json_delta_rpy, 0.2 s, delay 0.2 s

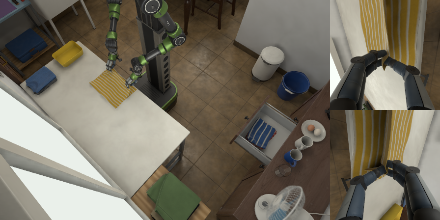R 309 -96 308, 68 18 -71, 68 20 70, 0, tips 0 -3 141, 12 5 144, -12 6 145. L 311 134 309, 68 -17 -71, -69 18 -70, 0, tips 0 2 140, 12 -5 144, -12 -6 145. Base. Camera 740 1008 1827, -28 -31 -91, -69 72 -3

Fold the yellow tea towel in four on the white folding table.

{"right": {"position": {"x": -4.1, "y": -3.7, "z": -0.2}, "rotation": {"roll": -4.2, "pitch": -0.1, "yaw": 0.1}}, "left": {"position": {"x": -4.4, "y": -4.0, "z": -0.9}, "rotation": {"roll": -0.1, "pitch": -0.5, "yaw": 0.0}}}
